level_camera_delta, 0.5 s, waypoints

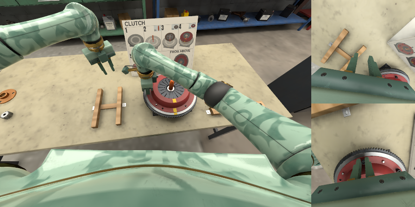R -41 442 324, 0 100 0, -12 0 99, 12. L -234 370 399, 0 100 1, 80 0 60, 30. Base. Camera 529, 0 87 49, 100 0 0

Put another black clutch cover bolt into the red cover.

R500499500500500500515 L500499500500500500500
